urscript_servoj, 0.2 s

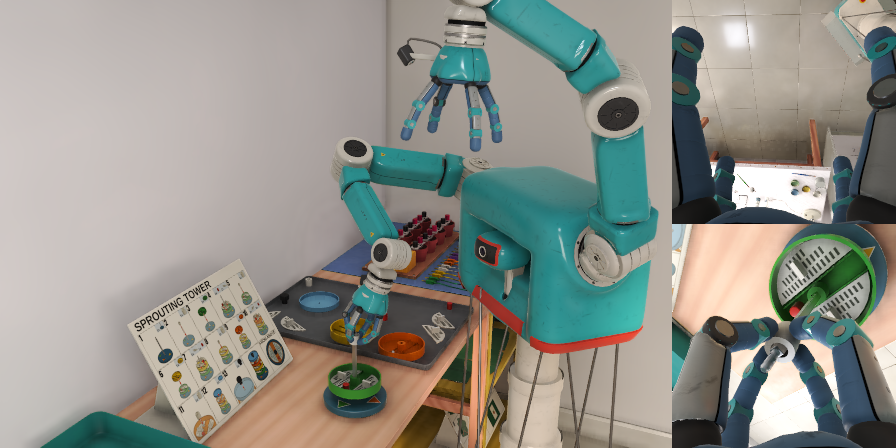R joints 100 37 -107 120 65 -67 -18, 409 -109 170, 38 -7 -92, -57 77 -29, 17, tips 0 -15 123, 15 0 123, 0 15 123, -16 0 123. L joints 161 52 -146 49 -29 116 -82, 394 334 716, 10 0 -100, 0 -100 0, 126, tips 0 73 123, 73 0 123, 0 -73 123, -73 0 123. Torso joints 522. Base. Camera 839 1264 916, -26 -91 -31, -96 28 -2
servoj([1.7390, 0.6396, -1.8589, 2.0907, 1.1288, -1.1729, -0.3081]) # right
rq_move(221) # right
set_thumb([0.000, -0.015, 0.123]) # right
set_index([0.015, 0.000, 0.123]) # right
set_middle([0.000, 0.015, 0.123]) # right
set_ring([-0.016, 0.000, 0.123]) # right
servoj([2.8091, 0.9037, -2.5453, 0.8465, -0.5067, 2.0172, -1.4265]) # left
rq_move(0) # left
set_thumb([0.000, 0.073, 0.123]) # left
set_index([0.073, 0.000, 0.123]) # left
set_middle([0.000, -0.073, 0.123]) # left
set_ring([-0.073, 0.000, 0.123]) # left
set_torso([0.522])
set_base([0.000, 0.000, 0.0000])

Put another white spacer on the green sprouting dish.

servoj([1.7097, 0.5814, -1.9121, 2.1417, 0.9063, -1.2657, -0.1311]) # right
rq_move(250) # right
set_thumb([0.000, -0.011, 0.121]) # right
set_index([0.008, -0.001, 0.120]) # right
set_middle([0.000, 0.008, 0.120]) # right
set_ring([-0.011, -0.001, 0.121]) # right
servoj([2.8064, 0.9021, -2.5448, 0.8430, -0.5061, 2.0179, -1.4274]) # left
